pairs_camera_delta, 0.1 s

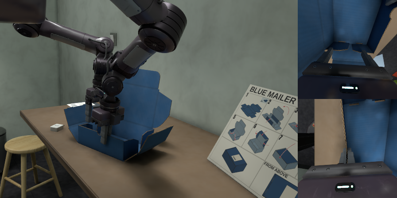R -153 143 986, -16 93 32, 63 -15 76, 3. L -206 72 1135, -15 95 26, -59 13 -80, 93. Base. Camera 427, 4 -97 -23

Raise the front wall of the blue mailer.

R: position x=+0 y=+9 z=+2 rotation rx=-0.3 ry=+1.1 rz=+0.2 grip=-2 | L: position x=-15 y=+8 z=-11 rotation rx=-1.3 ry=+2.2 rz=+1.4 grip=-1 | base forward=+0 left=+0 turn_left=+0.0
